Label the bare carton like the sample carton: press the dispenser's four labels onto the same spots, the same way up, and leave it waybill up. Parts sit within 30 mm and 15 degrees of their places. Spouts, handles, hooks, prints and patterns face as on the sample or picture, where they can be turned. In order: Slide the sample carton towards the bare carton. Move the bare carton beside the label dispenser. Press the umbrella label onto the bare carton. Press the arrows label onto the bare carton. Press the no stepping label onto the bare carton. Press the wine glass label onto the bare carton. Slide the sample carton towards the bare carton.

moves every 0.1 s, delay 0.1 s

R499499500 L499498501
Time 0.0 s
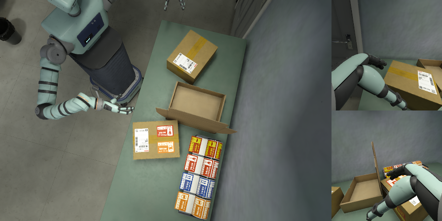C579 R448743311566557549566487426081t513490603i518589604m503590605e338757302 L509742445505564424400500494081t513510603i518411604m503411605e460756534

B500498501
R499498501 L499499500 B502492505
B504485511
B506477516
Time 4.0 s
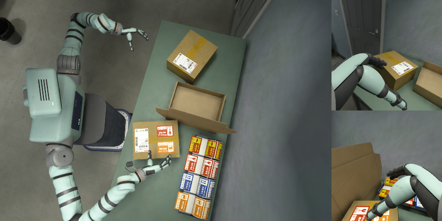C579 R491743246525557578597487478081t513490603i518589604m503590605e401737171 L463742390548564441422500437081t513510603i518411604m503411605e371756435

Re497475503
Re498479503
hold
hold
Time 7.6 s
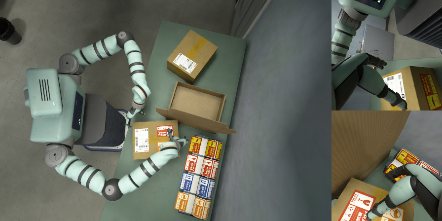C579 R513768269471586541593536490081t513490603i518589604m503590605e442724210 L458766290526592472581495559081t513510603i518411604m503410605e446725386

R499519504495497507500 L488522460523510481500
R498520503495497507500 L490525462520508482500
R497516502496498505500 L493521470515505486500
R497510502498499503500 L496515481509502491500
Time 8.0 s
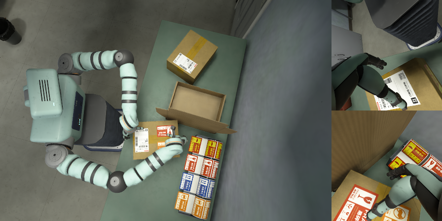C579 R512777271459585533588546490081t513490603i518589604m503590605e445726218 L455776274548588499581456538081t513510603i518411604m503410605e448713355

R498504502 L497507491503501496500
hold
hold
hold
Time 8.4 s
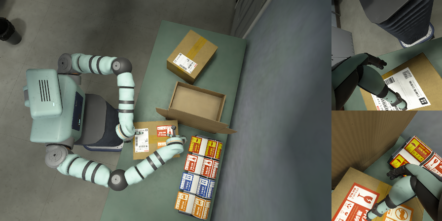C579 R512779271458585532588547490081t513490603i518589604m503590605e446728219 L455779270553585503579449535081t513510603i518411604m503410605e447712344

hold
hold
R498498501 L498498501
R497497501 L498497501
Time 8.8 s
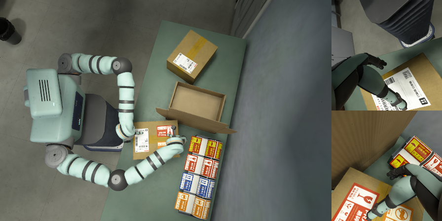C579 R512779271458585532588547490081t513490603i518589604m503590605e446728219 L455779270553585503579450535081t513510603i518411604m503410605e447712344

hold
hold
hold
R496501501 L501502501
R493504501 L504505501
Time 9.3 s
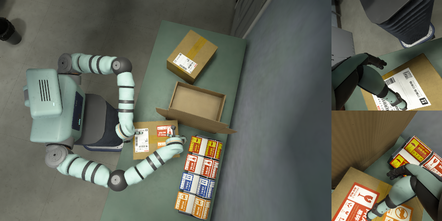C579 R512779271458585532588547490081t513490603i518589604m503590605e446727219 L455779270553585503579450535081t513510603i518411604m503410605e447712345

R491506501 L507506502
R489505500 L509505502
R489502500 L510502501
R490499501 L508500501
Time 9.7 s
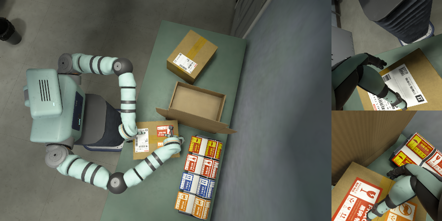C579 R508781270458585532588547490081t513490603i518589604m503590605e445728215 L458782271553585503579450535081t513510603i518411604m503410605e448714344

R492498501 L506499502
R493499501m499496501 L504499502
R492499500500502501500m499493502 L500499504500502499500m499505502
R489499499500505501500i499497501m499492502 L495499508500505499500i500502501m499507502
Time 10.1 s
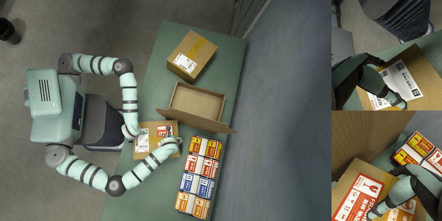C579 R506782270459585532588547490081t513490603i518592603m504596604e444728213 L461782271552585502580450535081t513510603i518409604m504406604e448715344

R483499498500510501500i499495502m498490502 L489499515500509499500m499508502
R477499498500514501500m498488502 L484499521500513499500i500503501m500509502
R473499498500516502500i499494502m498487502 L483498523500516499500m501510502
R472499498500517502500m498486503 L484498524500517499500i500504501m501511502
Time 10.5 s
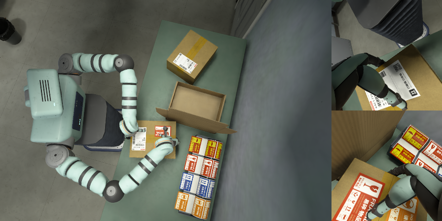C579 R501782269464585538586546479081t513490603i518592603m504596604e441726207 L456782276552585495583450524081t513510603i518409604m503405604e448713350

R473499499500517501500i499494502m498486503 L486499525500516499500m500513502
R474499500500517501500i499494502m498485503 L488499525501516499500
R474499502500517502500m498484502 L491499525501516500500i499505502m500514502
R475499503500517502500m498484502 L493499525500516500500m500515502
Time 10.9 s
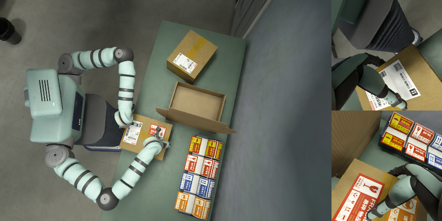C579 R491781268475585546578546458081t513490603i518590604m504594604e436724200 L449782285549585482587450501081t513510603i518410603m503406604e448712360

R476499505500517502500m498483502 L495498526499517499500
R476499506501517502500i499495502m498483502 L498498526500517499500m500516502
R476499507501517502500m498482502 L500499525500516499500m500516502
R476499508500518502500 L500499524500516499500i499505501m500517502
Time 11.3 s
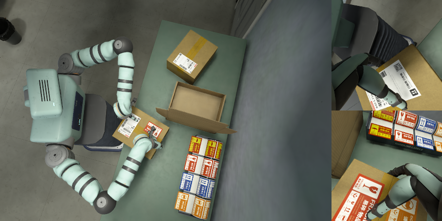C579 R482782269487585551565547440081t513490603i518589604m504593604e434722197 L446782296542585470584451479081t513510603i518410604m504407604e447711370

R476499510500517501500m498481502 L502498524499516499500
R476499511501517501500 L504498524499516499500m500518502
R477499513501517502500 L505498524499517499500i499505502
R478499514500517502500m499481502 L507498523499516498500m499519503
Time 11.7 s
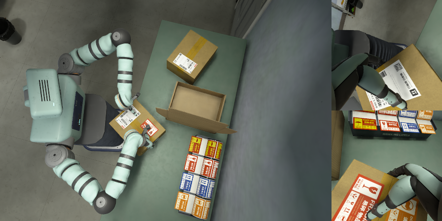C579 R474782271501585553547546425081t513490603i518588604m503592605e434721198 L446782307533585460576451458081t513510603i518410604m504407604e444710380

R480499516500517501500m499481502 L509498522499516498500
R481499517501517501500m499480502 L510499522499516499500m499520502
R482499519501517501500i500497501 L512499521499516499500i499505501m499521502
R483499521501517501500 L514499521499517498500
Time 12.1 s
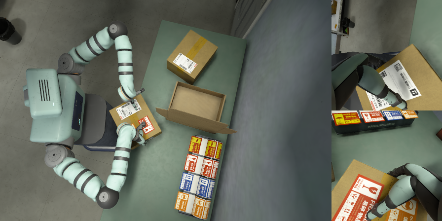C579 R466782275514585551526546415081t513489603i518588605m504592605e438720204 L448782318522585453563451440081t513511603i518411604m504408605e440709389

R484499523502517501500m498479501 L516498521499517498500m499521502
R485499524502517501500i499497501 L516498521499516499500
R486499525501517501500m498478501 L516499520499516499500m499522501
R488499527502517501500 L516499519499515499500i500505501
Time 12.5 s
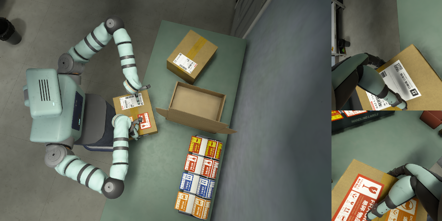C579 R461782283526585546504546411081t513489603i518588605m504592605e443721214 L454782328509585449546451426081t513511603i518411604m504408605e436708396

R490499529502515500500i499498501m498478501 L516498520499514499500i500506502m499522501
R492499532502514500500m497477501 L516498521499513499500i499508502
R496499535502512500500 L515498524499511499500i499508502m499522501
R499499538502510500500m498476501 L514498526498509499500i499509502
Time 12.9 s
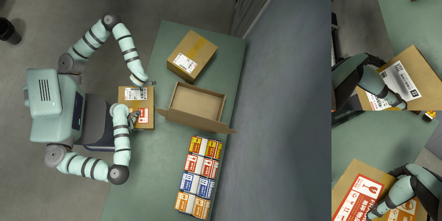C579 R457782293535586538483546413081t513489603i518589604m504592605e447722228 L461782339497586448528451417081t513511603i518412604m503409605e433708400

R502498540503508499500m498476501 L513498528498507499500i499510502m499522501
R504498541503507499500 L513498529499506499500i499511502
R505499542503506499500m498475501 L514498529499505500500i499512503
R507498541503506499500 L514498528499505500500i499513503
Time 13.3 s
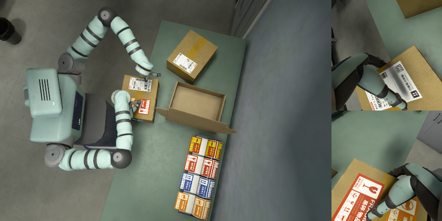C579 R457782308540586533472545415081t513489603i518589604m503592605e449723244 L467782353491585448517450415081t513511603i518414605m504411605e428708406

R512498536503505499500i499498501 L516498524499504500500m499521501
R517499530503504499500m499474501 L520498518499503500500i499511502
R523499522 L524498510499502500500e510501490
R526498515503502499500i500497501m499473501 L525498504
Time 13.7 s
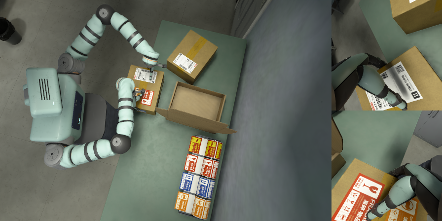C579 R462782322542586529465545418081t513489603i517589604m503592604e447724259 L475782366487585449510450414081t513511603i518415606m504412605e426709409

R522498510 L520498500499500500500m499519501
R515498507m499472501 L512498499
R506498500 L505498501
R499498493i501498501m500472501 L502497506m499518501
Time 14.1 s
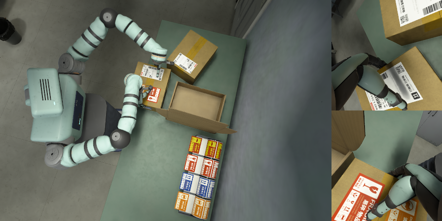C579 R471782326542586529464545418081t513489603i517589604m503592605e446724263 L485782370486585450509450414081t513511603i518416606m504412606e430709405

R496495487i501500500m500474500 L502494511m499515500
R495493485i501502499m500480499 L502492513m499511500
R496494490m500490499 L501494508i500496499m499504500
Li501488498m500494500
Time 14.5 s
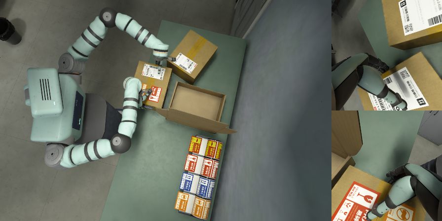C579 R470781321543585531465547419076t513489603i518587605m502569606e447723257 L487781375486585449509450414072t513511603i517425607m503426606e429709406

Ri500503499m500503501 Li501487497m501486499
Rm501511501 Lm501486499
Rm501514500 Li500497499m501490499
Rm501517499
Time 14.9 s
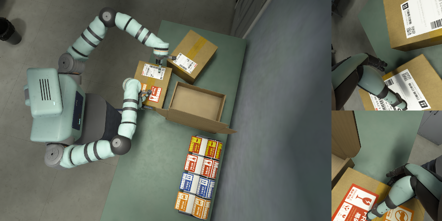C579 R470780320543585531464547419075t513489603i518586605m502568606e447723256 L487781376487585449509449414081t513511603i518414605m503418606e429710406

R499498497m500513498 L498497498
Rm500509499
L499498498
hold
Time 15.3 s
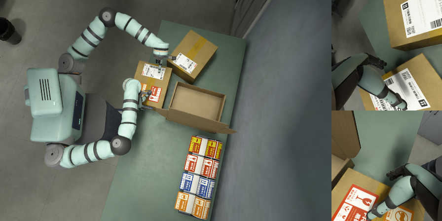C579 R470780320543585531464547419081t513489603i518588605m503588605e447723256 L487780376487585449509449414081t513511603i518411604m504411606e428709406

hold
hold
R495482496504503500500 L499489503500501500500
R492465494510508502500 L499479505498502500500
R493458494516514506500e502498474 L499470501497503500500
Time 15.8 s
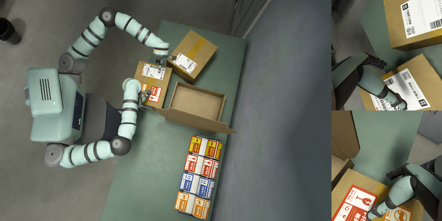C579 R469777319544584532463549421081t513490603i518588605m503590605e448722254 L487779376486585449509449414081t513511603i518411604m504411605e428709406

R496458494521520509500e504509474 L499467494496504500500
R501469496522524511500 L500470487496505500500
R504481499521526512500 L500476482496506500500
R502486502519527514500 L500479482496506499500
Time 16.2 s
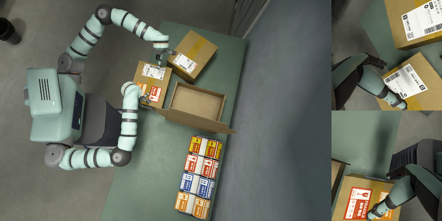C579 R468761318544579543438562452081t513489603i518588605m503590605e449724243 L487766374483582445504444417081t513511603i518411604m504411605e426704406

R499486504517528514500 L499480484496506498500
R494484505514530513500 L498480486495506497500
R489482505512530513500 L498481488494506495500
R486485505510529512500 L497483490494507494500
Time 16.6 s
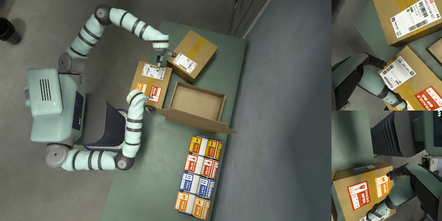C579 R468754319547577542415552501081t513489603i518588605m503590605e450734239 L488758367480578441494439421081t513511603i518411604m504411605e426702404

R486490505507527510500 L497486491494506494500
R489495504504521507500 L497490493495504495500
R491498503503514504500e499512504 L497494496497503496500
R495500501501507502500
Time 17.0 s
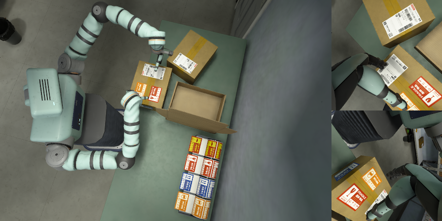C579 R463750322551580532416537540081t513489603i518588605m503590605e450740240 L487752364482575436482434427081t513511603i518411604m504411605e423701407

hold
R499499498500500500500
hold
hold
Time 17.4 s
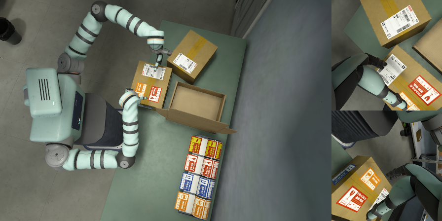C579 R462750322551581529418535546081t513489603i518588605m503590605e450742241 L487752363482574436480433428081t513511603i518411604m504411605e422701408

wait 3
L499499499
R499499499
hold
hold
B500502499
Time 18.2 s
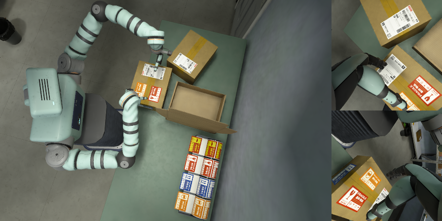C579 R462750322551581529418535545081t513489603i518588605m503590605e450742241 L487752363482574436480433428081t513511603i518411604m504411605e422701408

B501508497
B501516494
B502524490
B503532487
